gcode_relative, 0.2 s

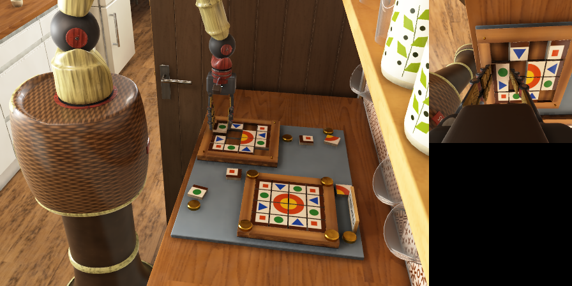R 437 127 69, 0 0 -100, 99 -17 0, 45. Base. Camera 385 -1160 843, 2 83 -55, 100 -2 0

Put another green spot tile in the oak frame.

G91 G1 X-0.1 Y-0.9 Z-1.7 A0.0 B0.0 C0.0 S37.0
